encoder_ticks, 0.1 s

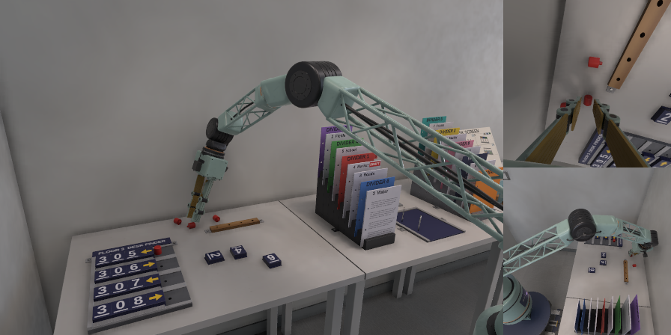R joints -4 61 59 25 59 86, 1054 202 57, 2 37 -93, -100 7 1, 32. Torso joints 16. Base. Camera -17 749 639, 75 -58 -31, -61 -79 0
1999,2744,2720,2337,2725,3023,32,16,0,0,2048

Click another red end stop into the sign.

1997,2741,2733,2337,2708,3021,32,16,0,0,2048
